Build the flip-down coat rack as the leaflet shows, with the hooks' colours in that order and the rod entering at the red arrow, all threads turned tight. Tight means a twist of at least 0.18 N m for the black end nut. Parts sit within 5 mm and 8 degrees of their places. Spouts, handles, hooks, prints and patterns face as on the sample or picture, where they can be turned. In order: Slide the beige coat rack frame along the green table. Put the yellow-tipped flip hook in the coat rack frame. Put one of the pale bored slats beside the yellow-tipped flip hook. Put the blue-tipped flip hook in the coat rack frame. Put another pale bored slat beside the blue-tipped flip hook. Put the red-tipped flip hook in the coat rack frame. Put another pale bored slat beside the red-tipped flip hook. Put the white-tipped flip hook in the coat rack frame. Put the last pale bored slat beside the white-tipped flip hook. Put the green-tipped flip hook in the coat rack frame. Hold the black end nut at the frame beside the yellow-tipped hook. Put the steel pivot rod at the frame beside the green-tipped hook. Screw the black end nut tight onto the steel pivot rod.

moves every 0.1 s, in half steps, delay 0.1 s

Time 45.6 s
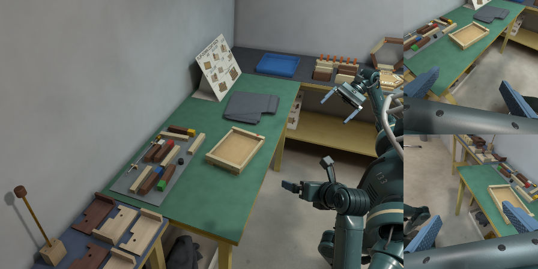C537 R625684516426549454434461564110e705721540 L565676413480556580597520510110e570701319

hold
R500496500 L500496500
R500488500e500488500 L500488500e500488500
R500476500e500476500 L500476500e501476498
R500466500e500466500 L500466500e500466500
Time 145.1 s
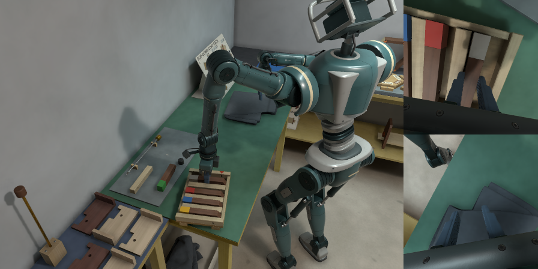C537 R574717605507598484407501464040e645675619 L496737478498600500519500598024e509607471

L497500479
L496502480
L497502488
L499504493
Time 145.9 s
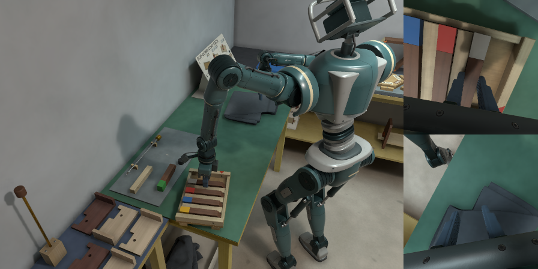C537 R574717605507598484407501464040e645675619 L495738474497600501518500598024e510609466

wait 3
L498500499500500500517
hold
L500502500
hold
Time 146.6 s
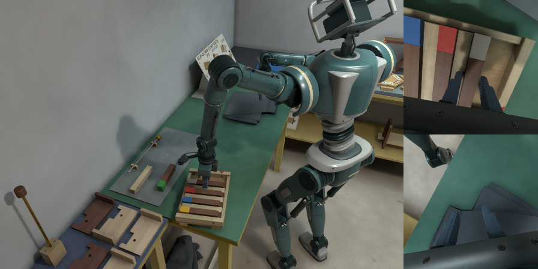C537 R574717605507598484407501463040e645675619 L494738474497600501518500598036e511609466

L500496500
L501484498
L491472500500498500500
L468466507500492500500
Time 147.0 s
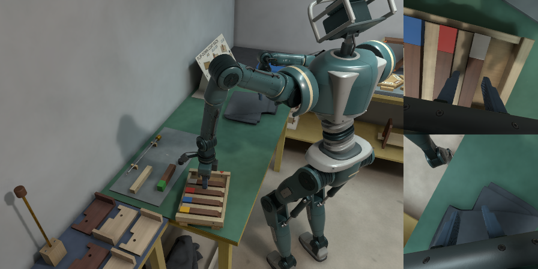C537 R573717605507598484407501463040e645675619 L494736474497600501518500598041e512607465

L441470515499484502500
L418484522501478503500
L402496526500476504500
L395498529500474504500
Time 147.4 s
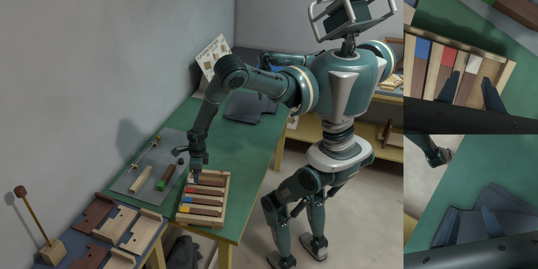C537 R574717605507598484407501464040e645675619 L483731476496600500507500600041e514607461

L395498527500472504500
L395498527501468507500
L398498526500460509500
L401498525498448510500e471564511
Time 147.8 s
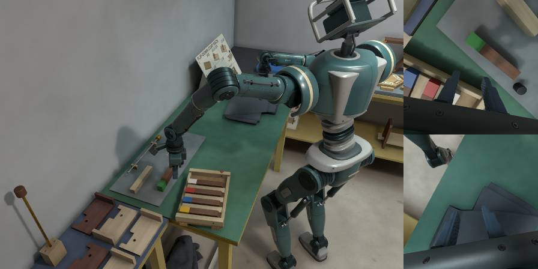C537 R574717605507599484407501463040e645675619 L460730482493600499486500599041e508618462

L406498523496442509500e473572510
L416498521495440511500e477584507
L428498513495440511500e487606494
L442498507496446509500
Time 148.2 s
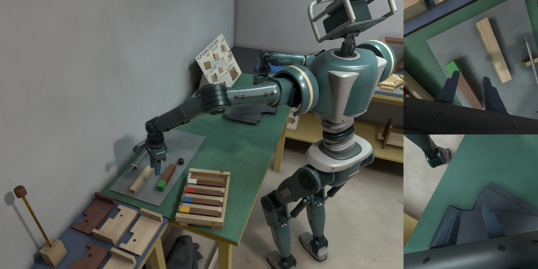C537 R574717605507599484407501464040e645675619 L440730487488599492447501585041e502633464

L452498500495452506500
L458502501493456506500
L462502507493456506500
L464500508493460506500
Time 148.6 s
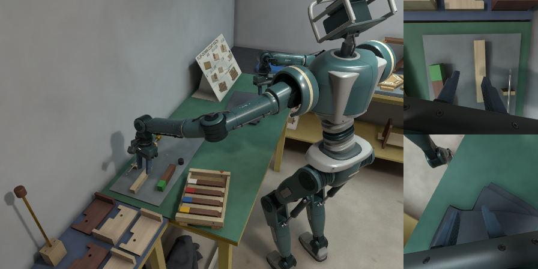C537 R574717605507599484407501463040e645675619 L428730488488598483419501559041e502661466

L473500507496470505500
L481498507497482503500
L490498502497492503500
hold
